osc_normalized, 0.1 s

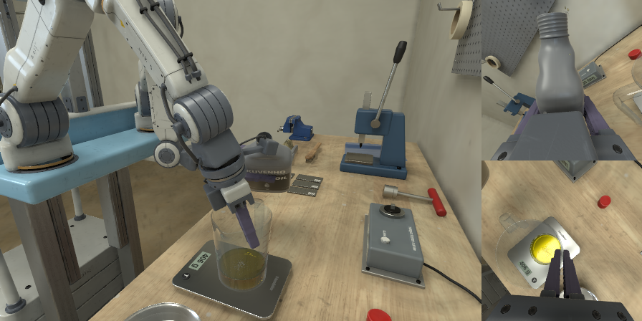R 756 -137 144, 18 27 -94, 70 -71 -7, 5. L 721 69 207, 91 39 -15, 19 -72 -67, 57. Camera 917 -527 438, -40 86 -33, 91 42 -1

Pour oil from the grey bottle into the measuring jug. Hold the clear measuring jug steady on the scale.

[0.000, 0.000, 0.000, 0.000, 0.000, 0.000, 0.31, 0.013, 0.074, -0.008, -0.093, -0.024, 0.068, -0.18]
